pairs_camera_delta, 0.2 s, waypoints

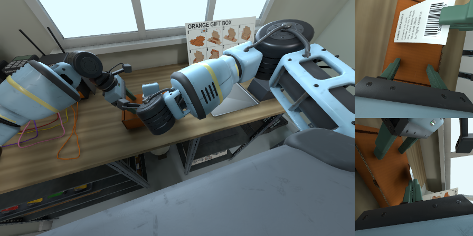R -98 -89 460, -24 -40 89, -12 -89 -43, 0. L -189 -59 509, 37 46 81, 26 79 -56, 69. Base. Head -18 53. Camera 448, 0 -60 -80

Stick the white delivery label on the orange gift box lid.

R: position x=+0 y=+29 z=+22 rotation rx=-0.2 ry=+0.0 rz=+0.0 | L: position x=+0 y=+8 z=+11 rotation rx=-1.8 ry=+0.3 rz=+0.4 grip=+1 | base forward=+1 left=+1 turn_left=-0.1 | head pan=+1.0 tilt=-0.2
